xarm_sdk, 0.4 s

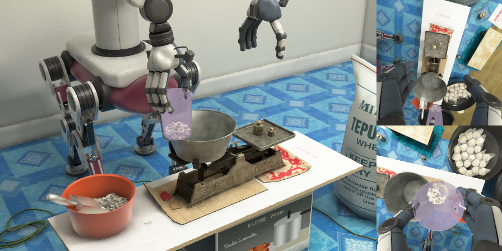R 682 -123 617, 20 7 -98, 34 -94 0, 79, tips 0 -51 145, 23 42 147, 0 46 147, -23 40 146. L 626 196 682, 0 0 -100, 98 17 0, 100, tips 0 59 145, 23 -58 147, 0 -58 147, -23 -58 147. Camera 1767 -693 1145, -78 44 -44, 50 87 -3
right.set_servo_cartesian([682.4, -122.9, 617.3, 179.9, -12.2, 20.1])
right.set_gripper_position(533)
right.move_thumb(0.0, -50.6, 144.7)
right.move_index(23.0, 41.5, 146.5)
right.move_middle(0.0, 46.2, 146.5)
right.move_ring(-23.0, 39.7, 146.4)
left.set_servo_cartesian([625.5, 196.3, 681.8, 179.8, 0.0, 100.0])
left.set_gripper_position(671)
left.move_thumb(0.0, 59.4, 145.2)
left.move_index(23.0, -57.8, 146.8)
left.move_middle(0.0, -57.9, 146.8)
left.move_ring(-23.0, -57.7, 147.0)

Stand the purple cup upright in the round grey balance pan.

right.set_servo_cartesian([636.9, -42.6, 610.7, 180.1, -11.9, 20.1])
right.set_gripper_position(434)
right.move_thumb(0.0, -41.0, 145.0)
right.move_index(23.0, 35.6, 145.9)
right.move_middle(0.0, 40.4, 146.5)
right.move_ring(-23.0, 33.6, 145.7)
left.set_servo_cartesian([625.4, 196.4, 681.5, 179.8, 0.0, 100.0])
left.set_gripper_position(677)
left.move_thumb(0.0, 59.8, 145.1)
left.move_index(23.0, -58.5, 146.9)
left.move_middle(0.0, -58.5, 146.9)
left.move_ring(-23.0, -58.1, 146.9)
